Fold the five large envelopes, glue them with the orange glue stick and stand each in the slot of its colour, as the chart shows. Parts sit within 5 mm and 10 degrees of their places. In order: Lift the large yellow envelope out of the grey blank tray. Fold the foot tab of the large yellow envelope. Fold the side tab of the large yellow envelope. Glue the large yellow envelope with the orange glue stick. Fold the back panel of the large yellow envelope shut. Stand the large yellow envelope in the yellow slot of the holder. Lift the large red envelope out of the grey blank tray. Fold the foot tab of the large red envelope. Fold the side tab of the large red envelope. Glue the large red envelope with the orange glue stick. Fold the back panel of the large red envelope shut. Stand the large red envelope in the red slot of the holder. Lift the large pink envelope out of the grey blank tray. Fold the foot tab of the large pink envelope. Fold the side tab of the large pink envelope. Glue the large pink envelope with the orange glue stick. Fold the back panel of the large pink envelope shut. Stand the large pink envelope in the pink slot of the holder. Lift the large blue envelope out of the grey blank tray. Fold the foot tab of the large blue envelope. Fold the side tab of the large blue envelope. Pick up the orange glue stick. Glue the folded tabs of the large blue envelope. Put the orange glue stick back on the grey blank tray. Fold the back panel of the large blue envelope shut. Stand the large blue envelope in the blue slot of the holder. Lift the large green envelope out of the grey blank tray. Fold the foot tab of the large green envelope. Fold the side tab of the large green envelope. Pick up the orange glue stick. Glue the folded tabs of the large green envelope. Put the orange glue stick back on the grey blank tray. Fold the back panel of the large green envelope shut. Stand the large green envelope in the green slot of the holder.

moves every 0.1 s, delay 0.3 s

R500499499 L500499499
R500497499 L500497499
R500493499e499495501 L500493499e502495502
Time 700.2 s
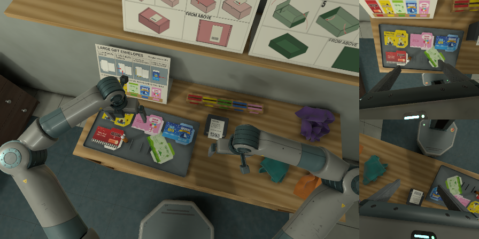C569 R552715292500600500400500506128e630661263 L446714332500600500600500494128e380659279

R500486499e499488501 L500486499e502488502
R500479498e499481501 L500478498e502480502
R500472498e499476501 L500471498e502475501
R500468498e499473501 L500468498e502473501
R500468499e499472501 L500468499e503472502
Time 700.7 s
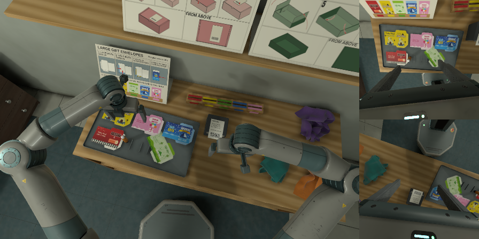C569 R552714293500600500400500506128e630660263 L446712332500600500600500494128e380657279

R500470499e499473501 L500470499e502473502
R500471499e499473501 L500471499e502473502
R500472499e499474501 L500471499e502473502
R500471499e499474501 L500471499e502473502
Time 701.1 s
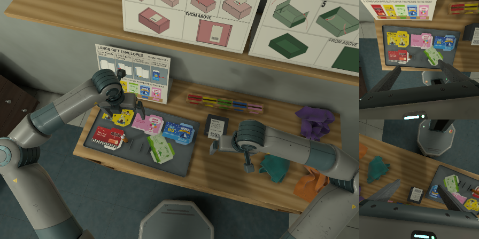C569 R552704292500600500400500506128e630651263 L446702332500600500600500494128e381648279

R500471499e499474501 L500471499e502474502
R500473499e499475501 L500473498e502475502
R500474499e499475501 L501474498e502476502
R500474499e499476501 L500474499e502476502
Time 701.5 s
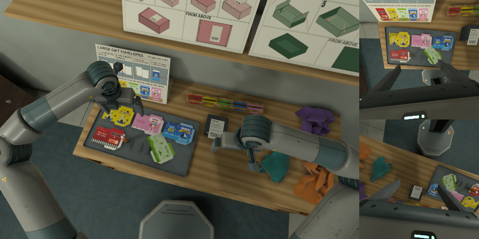C569 R552695292500600500400500506128e630642263 L446693332500600500600500494128e381639279

R500474499e499476501 L500474499e502476502
R500475498e500477501 L500475499e502476502
R500474498e500476501 L500474498e502475502
R500474498e500476501 L500474498e502475502
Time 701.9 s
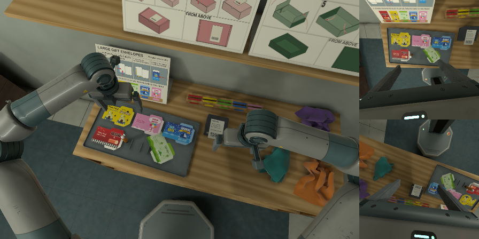C569 R552686292500600500400500506128e630633263 L446685332500600500600500494128e381630279

R500476499e500477502 L500476499e502476502
R500482499e500480502 L500481499e501480502
R500489499
hold
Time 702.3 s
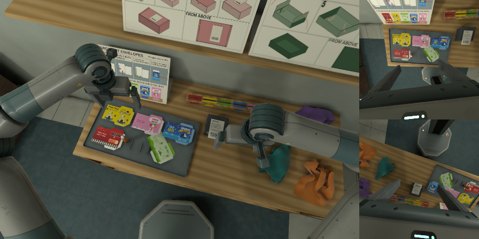C569 R552678292500600500400500506128e630625263 L446676332500600500600500494128e381622279

hold
hold
hold
R500499499500501500500
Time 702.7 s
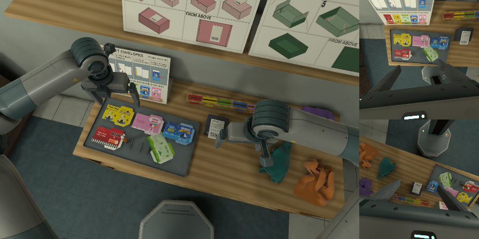C569 R552674292500600500400500507128e630620263 L446672332500600500600500494128e380617279

R499501502500503500500
R497504506501506501500
R496507511501511501500e495510508
R494511515501515501500e494516511
R493515520501520501500e492521514
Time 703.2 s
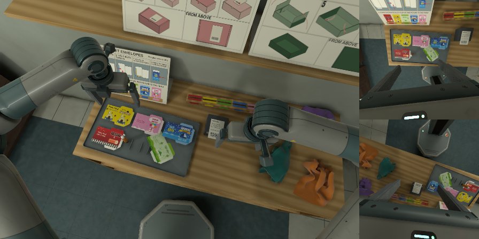C569 R552674293500600500400500508128e630619263 L446672332500600500600500494128e380617279

R491520524501524502500e491525515
R490524528501528502500e488528517
R489528530501532502500e488532517
R488533532501535502500e485534518
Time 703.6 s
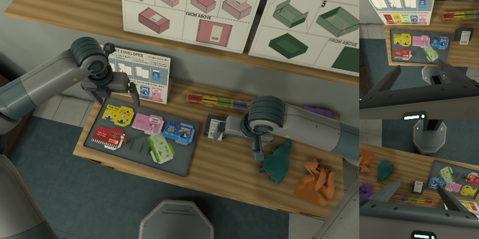C569 R550677298499600501403499523128e628623266 L446672332500600500600500494128e380617279

R488538533500538503500e485539517
R488542533500541503500e484542516
R489546533500543502500e483546516
R490549531500544502500e481547514
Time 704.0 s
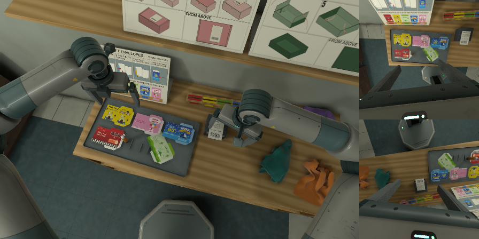C569 R546686307497600502416497554128e624633271 L446672332500600500600500494128e380617279

R490552530499545502500e480550512
R491555527499545502500e480552509
R492557523499545501500e479552507
R494558519499545500500e480550504
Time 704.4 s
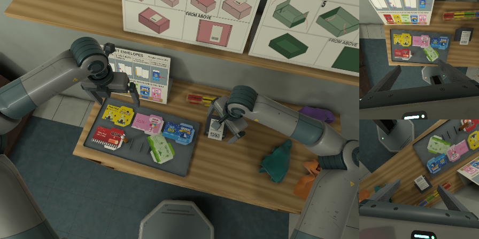C569 R543701319496600502450496587128e619647276 L446672332500600500600500494128e380617279

R495558515498543500500e480548502
R496556512498541500500e481546500
R496555509498538499500e482543498
R497551505499535499500e483539497
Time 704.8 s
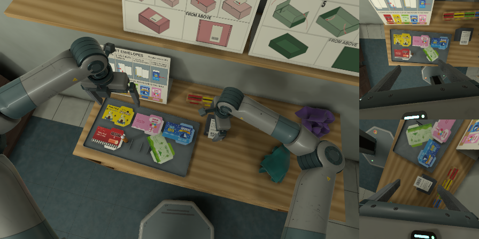C569 R540719327496600502500498600128e613663278 L446672332500600500600500494128e380617279

R498546503499531498500e483536496
R500541500499528498500e486532495
R500535499499523498500e488527495
R500528498499519499500e490521496
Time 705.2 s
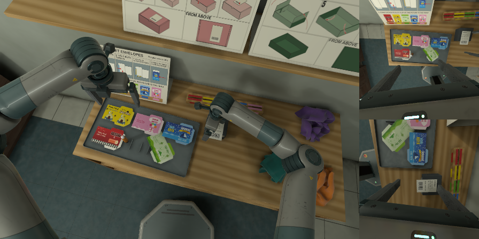C569 R538738331497600501543500590128e607677278 L446672332500600500600500494128e380617279

R500521498500514499500e492516497
R500513498500509499500
R500507498
hold
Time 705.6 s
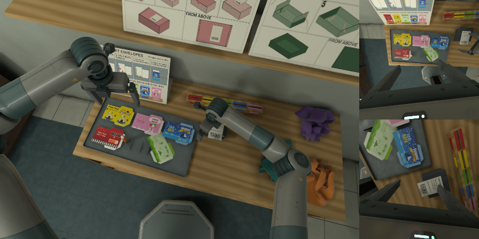C569 R538750331499600500567501574128e604687276 L446672332500600500600500494128e380617279

hold
hold
hold
hold
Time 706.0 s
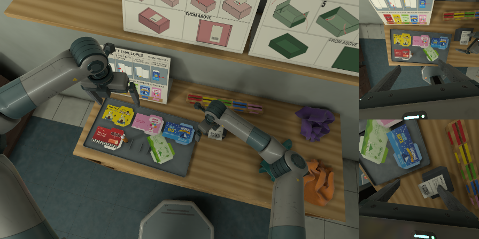C569 R538754331500600499573500569128e602689276 L446672332500600500600500494128e380617279

R501498498
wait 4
B502503507
B507508519
B512514533
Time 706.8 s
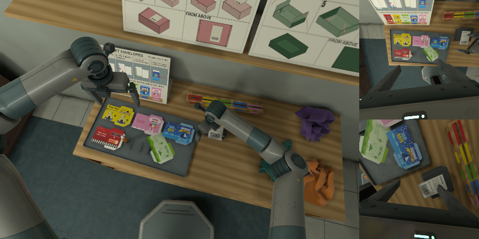C569 R538754331500600500573500569128e603689276 L446672332500600500600500494128e380617279

B517519545
B521524557
B523527565
B524530570
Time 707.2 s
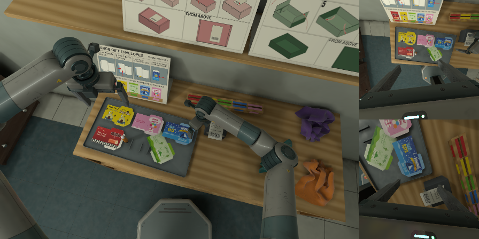C569 R524754337500600500567500574128e594689284 L432671331499600500600501501128e372617275

R501497497 B525531572
B524530571
B523528567
B521525561
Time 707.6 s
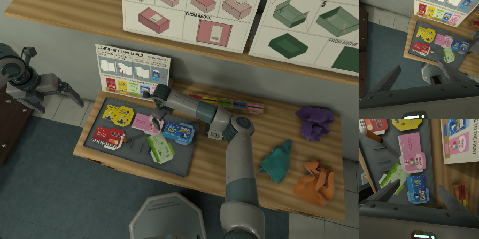C569 R477754350500600499551500586128e560689310 L388672326500600500598500521128e343617259

B518521551
B513516539
B509510525
B504504511
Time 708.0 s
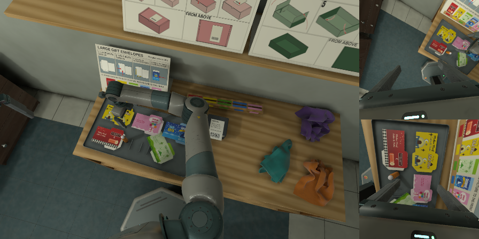C569 R431754352501600500533500594128e519689330 L348672311500600500592500540128e317617236

hold
hold
hold
hold
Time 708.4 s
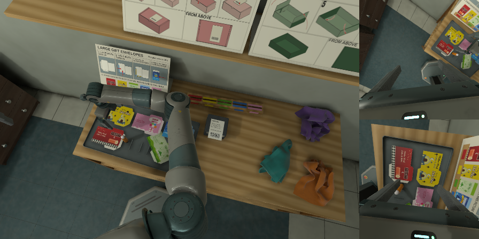C569 R417754351501600500527500596128e501689336 L337672304500600500589500545128e308616225

hold
hold
hold
L503498499
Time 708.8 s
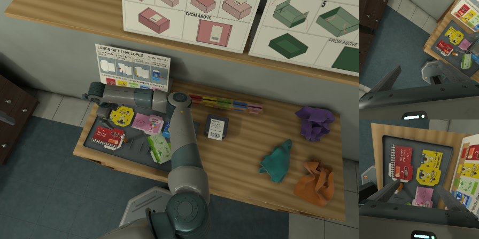C569 R418754351501600500527500596128e501689336 L338672305500600500589500545128e308617226

hold
hold
hold
hold
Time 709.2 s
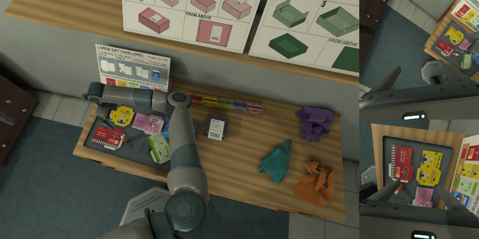C569 R417754351501600500527500596128e501689336 L337672305500600500589500545128e308617226

hold
L502501499500499499500
L503502499
L505505499500497498500e499510504
L506507499500496497500e498513504
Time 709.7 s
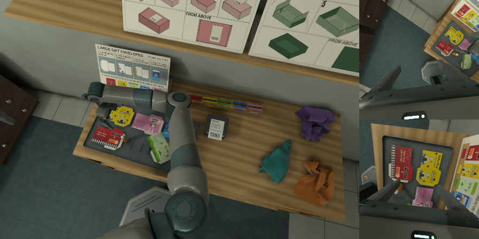C569 R417754351501600500528500596128e501689336 L337672305500600500589500545128e308617226

L507510499500495496500e497517504
L508512499500494495500e496520503
L509514499500493494500e495523502
L510516499500491493500e495526503
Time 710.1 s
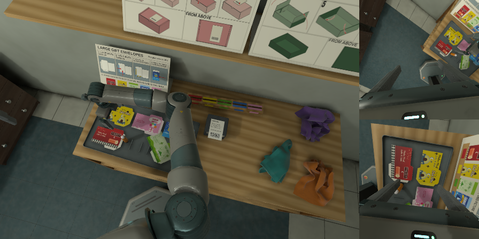C569 R417754351501600500527500596128e501689336 L339674305503600500587498548128e307619226

L510518498499490492500e495529503
L511519497499489491500e494533500
L511521497499488491500e494534498
L511522496499486490500e494535496
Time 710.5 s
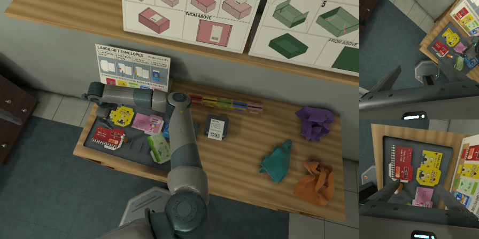C569 R417754351501600500528500596128e501689336 L341679305510600500583492556128e306625226

L511522495498485490500e495539497
L510523494497483489500e495541495
L509523493496482488500e496542493
L507524492496481488500e496543489
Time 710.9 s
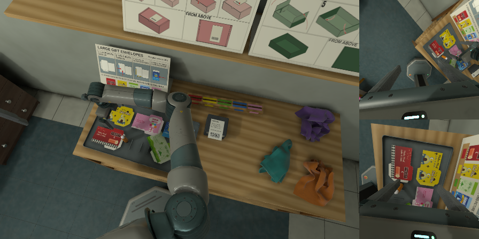C569 R417754351501600500527500596128e501689336 L344686304520598501573485567128e303636225

L506524490495480488500e497545487
L505524489495479488500e498545485
L504524487494478488500e499545483
L502524486493477488500e499542479
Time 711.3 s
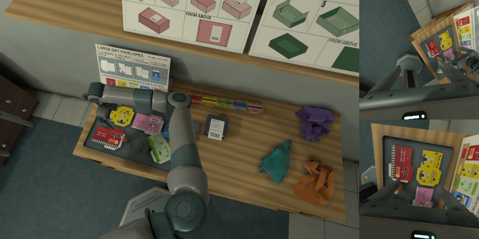C569 R417754351501600500527500596128e501689336 L347694302532595502555479581128e301649222

L499523485492476488500e500540477
L497523484491476488500e502541477
L496523482491476488500e503540474
L494523481490476489500e504539472
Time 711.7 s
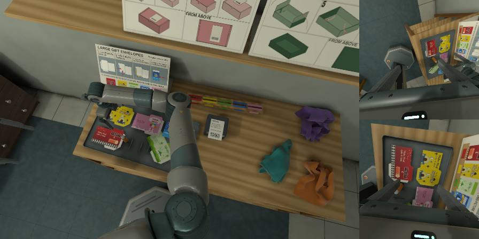C569 R417754351501600500528500596128e501689336 L348702298544590506530480593128e300663215

L492522479489475490500e504535470
L491521478489475490500e505532469
L489521477488475490500e506531468
L488520476488475491500e506527467
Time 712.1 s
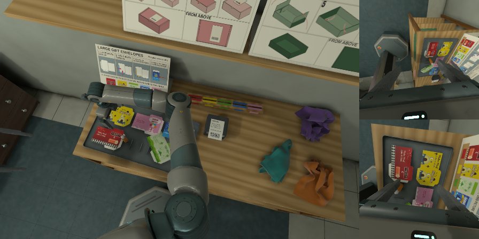C569 R417754351501600500528500596128e501689336 L346710292554584510501488599128e301676206

L487519476488476492500e506524467
L487518475488476492500e507521467
L487517475488477492500e507519468
L486516474488478493500e507516468
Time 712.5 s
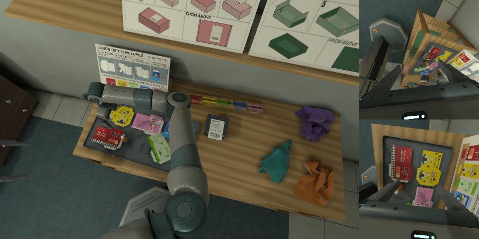C569 R417754351501600500528500596128e501689336 L342717285559579515472502596128e302686194

L486515474488479494500e507514470
L486513475488480495500e507512471
L486512475489481495500e507510472
L487510476490482495500e507508474
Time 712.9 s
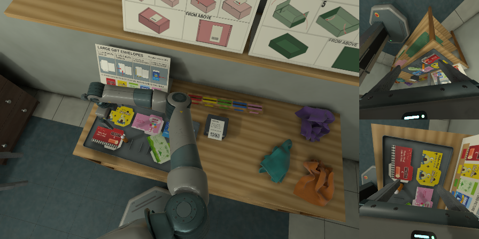C569 R417754351501600500528500596128e501689336 L337723277561576521449518584128e304692182

L488509477490483496500e506506476
L489508478490484496500e505504478
L490507480491485497500e505503480
L491506481492487497500e505502482
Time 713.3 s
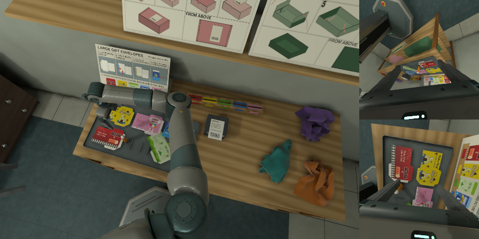C569 R417754351501600500528500596128e501689336 L332727269561575525433531568128e307695172

L491505483493489498500e504502485
L492504485494490498500e503501487
L494503487495491499500e503501490
L496502489495493499500e502500492
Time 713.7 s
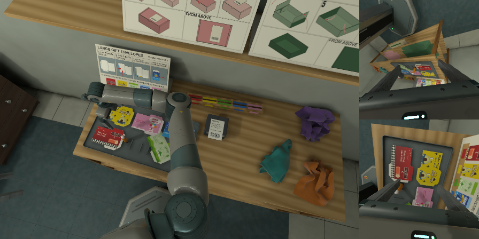C569 R417753351501600500528500596128e501689336 L328729263559576528425540552128e308696164

L497501491496494499500e502501494
L498500493
hold
L500499498499499500500
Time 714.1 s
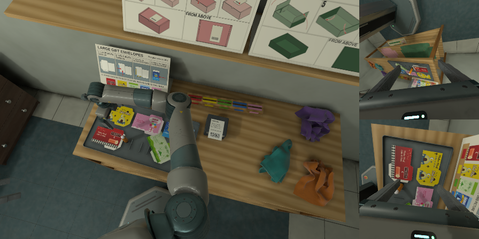C569 R417754351501600500528500596128e501689336 L326731259558576529421544542128e309696159

L501499499
hold
hold
hold
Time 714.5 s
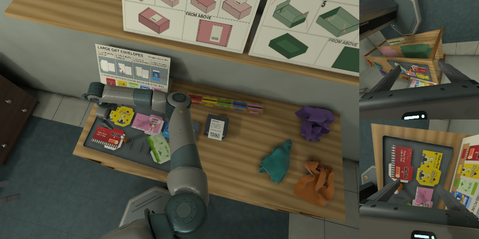C569 R417754351501600500528500596128e501689336 L325731257558577529420546539128e310696157

hold
L502498499
L503498499
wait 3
R491511511500500500493 L501498499500500500465
R481524523500500500487 L501498499500500500460
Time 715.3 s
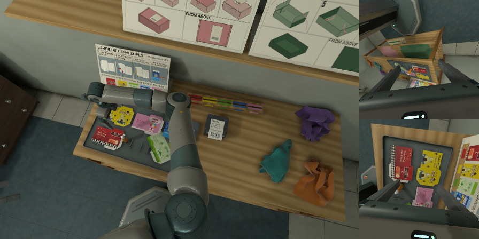C569 R417754351501600500528500596128e501689336 L325731257557577529420546539128e310696157

R473534532 L501499499500500500460
R471537535 L501499499500500500460
R470537536501501501500 L501499499500500500460
R472535534 L502498499500500500460
R480525525 L502499499500500500460
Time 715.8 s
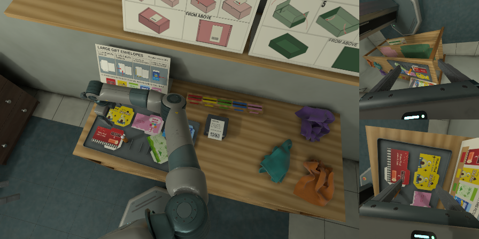C569 R412760356501600499527501596115e494690335 L325731257557577529420546539114e309696157

L502499499501500500476
hold
hold
hold
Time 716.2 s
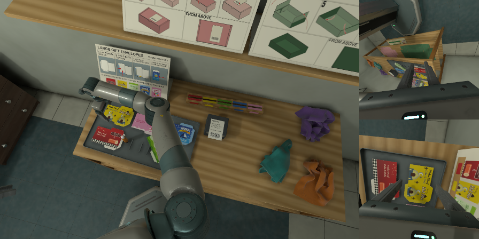C569 R403771367501600499528501596115e479691331 L325731257558577529420546539034e309695157

hold
R497510499
R493519498
R493524498
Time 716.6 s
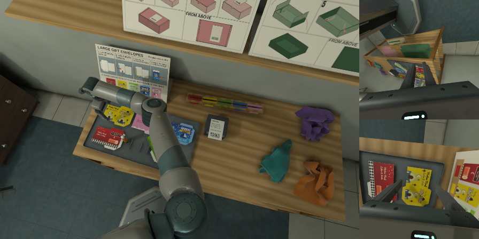C569 R402772369500600500528500596115e477691330 L325731257558576529420545539024e310696157

R495523498
R498520499501500501500
R500517498
R502511499
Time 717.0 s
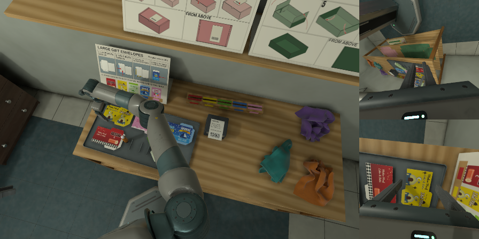C569 R400777369500600500528500596115e473693328 L325731257558576529420546539024e310696157

hold
R501501500
hold
hold
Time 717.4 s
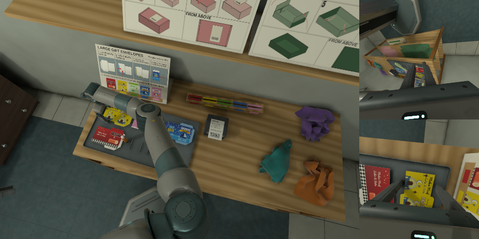C569 R399784368500600500528500596115e471695326 L325731257558576529420546539024e310696157

hold
R502499499500500500477
hold
hold
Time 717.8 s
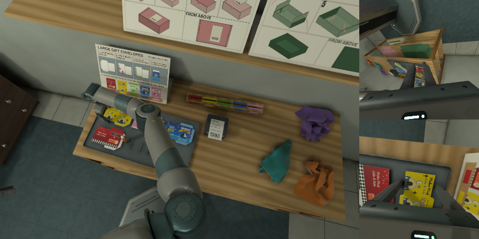C569 R399784369500600501528500596115e471695326 L325731257558576529420546539024e310696157

hold
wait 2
R502485498499500501500 L515497503493491490500
R503471495496499503500 L528495507487482479500
R506456486488499508500 L538493510481476471500
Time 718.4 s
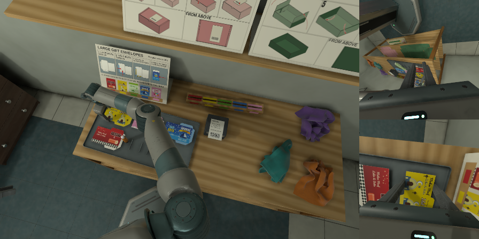C569 R399784369500600501528500596094e471695326 L325731257558576529420546539024e310696157

R510448474479498514500 L542493511479474468500
R514442464471498520500 L542492512477475467500
R516438457465497524500 L543492512476476467500
R517435454462497526500 L542491512474479466500e513521504
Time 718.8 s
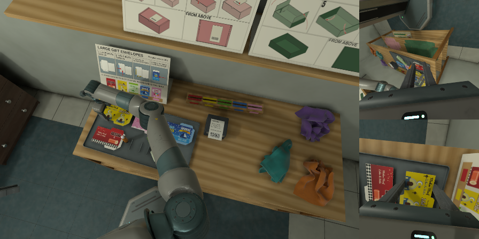C569 R400777367497600496528505596094e476693329 L332730259566569530425563521024e311698158

R516433453460497527500 L541491511473480466500e513521504
R515433453459497528500 L540491511472482465500
R514433453459497528500 L540491511471484466500
R513434454459498528500e516531483 L540491511470487465500
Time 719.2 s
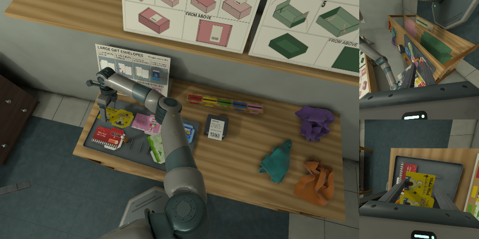C569 R404759355475589463520543588094e493694333 L345728263579550535453587483024e314704158

R513435456459498528500e512536478 L539491512469489465500
R513436458458498529500 L539491512469491465500
R513437460458498529500 L539491512468493466500
R513439461458498529500 L539491512468496466500
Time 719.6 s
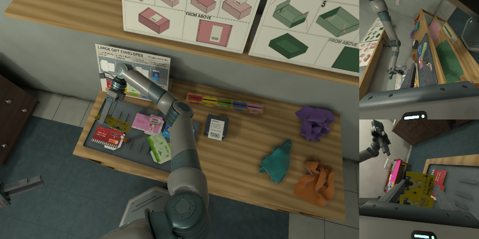C569 R408737339454553429499579561094e503701330 L358725267588529538494586448024e318710158

R513441463458499528500 L538491511467498465500
R513443464459499528500 L537491511467500465500
R512445466459499529500 L537491511467502466500e518522512
R512447468459500529500 L537491512467504466500
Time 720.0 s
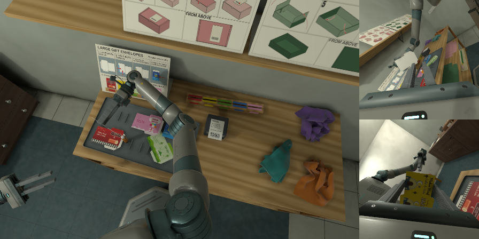C569 R412717326447501416470593520094e506715321 L371723271592507539529557423024e322716160

R511452472460500528500 L536491512468506466500
R509466481470500520500 L536491511468509466500
R506481490 L535491512468511466500
L535492512469513467500
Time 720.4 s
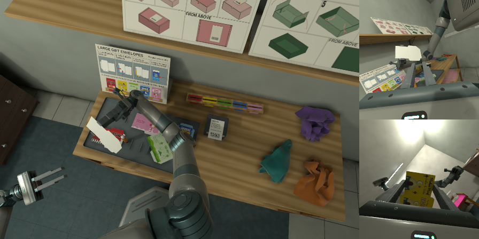C569 R415699315455449426443579480094e506731304 L383720275590485540542510410024e328722163

L535492513469514467500
L535492512470516467500
L535492511471518468500e524520520
L534492511471520468500e525520521
